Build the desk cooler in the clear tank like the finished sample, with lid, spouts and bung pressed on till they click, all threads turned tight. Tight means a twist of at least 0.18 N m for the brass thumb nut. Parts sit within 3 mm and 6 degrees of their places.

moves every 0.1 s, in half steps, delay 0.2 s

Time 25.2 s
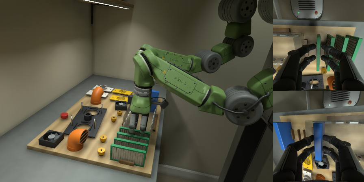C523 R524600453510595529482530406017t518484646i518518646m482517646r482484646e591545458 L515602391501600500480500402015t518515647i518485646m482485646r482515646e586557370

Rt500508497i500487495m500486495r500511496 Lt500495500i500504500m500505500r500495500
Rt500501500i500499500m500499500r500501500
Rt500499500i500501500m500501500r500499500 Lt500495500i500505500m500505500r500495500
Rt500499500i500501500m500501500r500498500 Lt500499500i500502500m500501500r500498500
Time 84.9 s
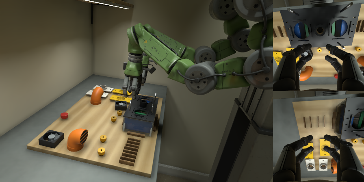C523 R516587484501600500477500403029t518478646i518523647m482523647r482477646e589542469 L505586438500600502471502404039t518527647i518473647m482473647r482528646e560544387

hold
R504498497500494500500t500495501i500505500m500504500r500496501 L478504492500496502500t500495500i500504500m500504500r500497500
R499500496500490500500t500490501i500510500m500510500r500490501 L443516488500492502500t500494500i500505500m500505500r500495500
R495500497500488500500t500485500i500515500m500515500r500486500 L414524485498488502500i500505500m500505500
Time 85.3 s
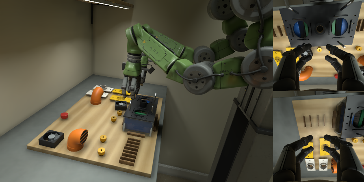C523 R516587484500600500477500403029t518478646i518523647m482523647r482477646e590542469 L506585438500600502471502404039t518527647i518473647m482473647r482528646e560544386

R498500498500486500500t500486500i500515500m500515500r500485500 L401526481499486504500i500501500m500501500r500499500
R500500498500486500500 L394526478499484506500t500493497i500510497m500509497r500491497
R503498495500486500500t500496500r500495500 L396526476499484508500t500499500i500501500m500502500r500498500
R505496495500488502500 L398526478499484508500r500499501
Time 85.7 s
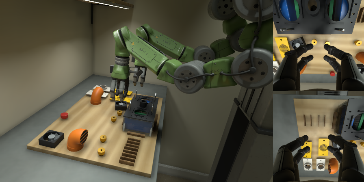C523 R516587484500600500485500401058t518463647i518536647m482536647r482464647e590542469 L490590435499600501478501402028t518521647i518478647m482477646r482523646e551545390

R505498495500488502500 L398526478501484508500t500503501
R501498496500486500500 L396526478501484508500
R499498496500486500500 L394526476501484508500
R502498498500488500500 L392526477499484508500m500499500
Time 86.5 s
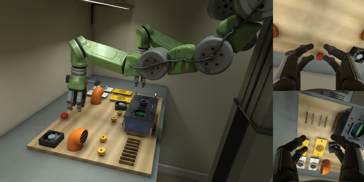C523 R516587483500600500505500400067t518459647i518542647m482541647r482459647e591541469 L445602426492600499501499400026t518521647i518479647m482479646r482521647e521537395

L487500496501498504500
hold
L504498499
hold
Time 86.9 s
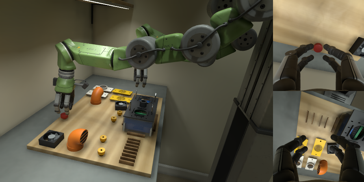C523 R516586482500600500511500401067t518459647i518542647m482541647r482459647e591541469 L435605424490600499505500400026t518521647i518479647m482479646r482521647e513530396

hold
R500500498
hold
hold
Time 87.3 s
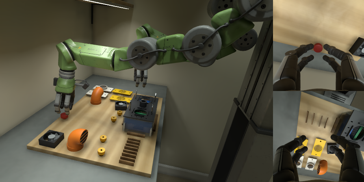C523 R516586482500600500511500401067t518459647i518542647m482541647r482459647e591540469 L436605424489599500506500400026t518521647i518479647m482479646r482521647e513531396

hold
L500512500500498500500
L498528500
L498536500
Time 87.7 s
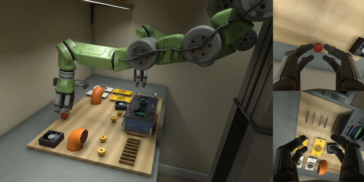C523 R516587482500600500511500401067t518459647i518542647m482541647r482459647e591541469 L435605424489599500506500400026t518521647i518479647m482479646r482521647e514531396

L500532500
L502520500
hold
hold
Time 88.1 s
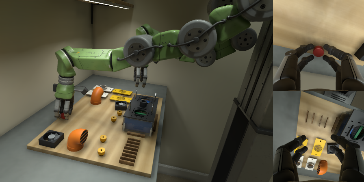C523 R516587482500600500511500401067t518459647i518542647m482541647r482459647e591541469 L435612424490599499507500400026t518521647i518479647m482479646r482521647e511529397

hold
hold
hold
Lt500495500i500505500m500505500r500495500
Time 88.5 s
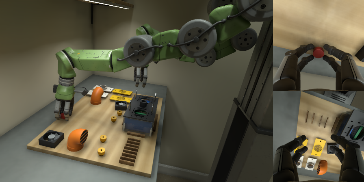C523 R516586482500600500511500401067t518459647i518542647m482541647r482459647e591541469 L435612424489599499506500400026t518521647i518479647m482479646r482521647e511529397

hold
Lt500495500i500505500r500495500
Lt500499500i500502500m500501500r500498500
Lt500495499i500507498m500507498r500493498
Lt500499500i500502500m500502500r500498500
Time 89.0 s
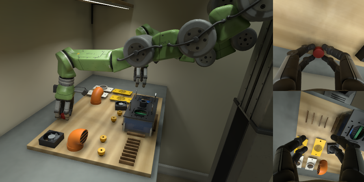C523 R516587482500600500511500401067t518459647i518542647m482541647r482459647e591541469 L435612424490599499506500400017t518516647i518484647m482483646r482516647e511529397

Lt500498499i500504499m500503499r500496499
Lt500494497i500509496m500508497r500491496
Lt500491496i500514494m500513495r500486494
Lt500491497m500513495
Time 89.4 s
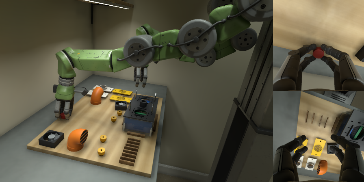C523 R516587482500600500511500401067t518459647i518542647m482541647r482459647e591541469 L435612424489599499506500400012t518514646i518486646m482486646r482513646e511529397

Lt500492497i500513494m500512495r500487494
Li500512495m500510496r500488495
Lt500496499i500508497m500507498r500491497
Lt499498500i500506499m500504499r500494499
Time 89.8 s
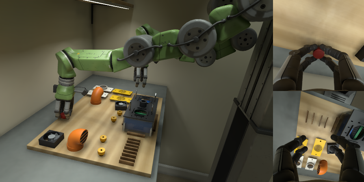C523 R516587482500600500511500401067t518459647i518542647m482541647r482459647e591541469 L435612424489599499506500400005t519510645i518490645m482490645r482510645e511529397

Lt499499500i500504499m500502499r500496499
Lt499500500i500502499m500502500r500498499
L506486499m500501500
L512468500500502500500t500501500i500501500m500501500r500499500
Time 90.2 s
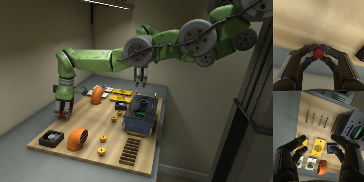C523 R516587482500600500511500401067t518459647i518542647m482541647r482459647e591541469 L435612424489599499506500400006t519511646i518489646m482489645r482511646e511529397

L531452501500504500500i500501500m500501500r500499500
L558440504500508500500i500501500m500499500e557548488
L580440506500512498500i500500499r500499500
L592444506500514498500
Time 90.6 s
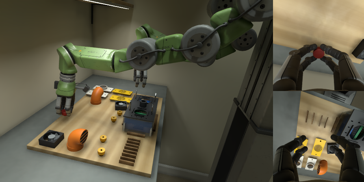C523 R516587482500600500511500401067t518459647i518542647m482541647r482459647e591541469 L437607425489599500505500400008t519512646i518489646m482489646r482512646e515533396

L597452507499514496500i500499500r500500499
L597458509499514496500
L597462509499516496500
L599464509499516496500i500502500r500499500
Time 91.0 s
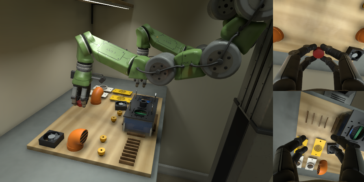C523 R516586482500600500511500401067t518459647i518542647m482541647r482459647e590540469 L457594426489599501495500400009t519512646i518487646m482488646r482512646e534543392

L601466510499516496500t499499500r500498500
L603470510499516496500i500503499m500501500
L605472509499516496500
L605476509499516496500t500499500m500500501
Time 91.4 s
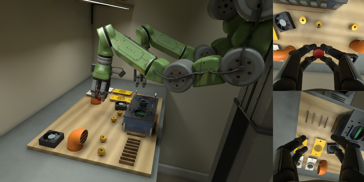C523 R516587482500600500511500401067t518459647i518542647m482541647r482459647e590540469 L475587428490600502485500401009t519512646i518487646m482488646r482512646e546545389

L605480509499516496500i500502500r500499500
L605484509499516496500
L603492510499516496500
L601502510499514496500
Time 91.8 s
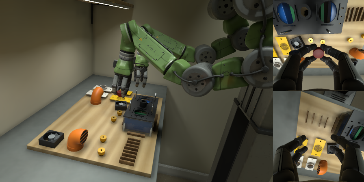C523 R516587482500600500511500401067t518459647i518542647m482541647r482459647e590540469 L497582430491600503473500404009t519512646i518488646m482488646r482512646e560545384

L587514507499512496500i500502499
L560524505499508496500
L531526503500506498500
L513514502
